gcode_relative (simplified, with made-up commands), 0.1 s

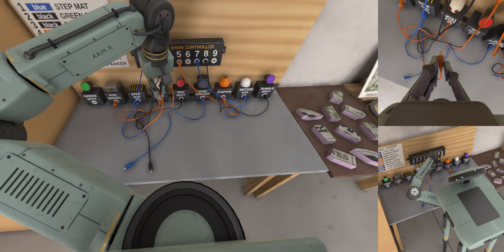R 656 75 212, 23 12 -97, 41 -91 -2, 13. Base. Head -4 52. Camera 231 -5 542, 61 -4 -79, -7 -100 0

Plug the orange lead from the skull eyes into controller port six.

G91 G1 X12.3 Y-25.9 Z7.0 A0.0 B-0.2 C-5.0 S0.3
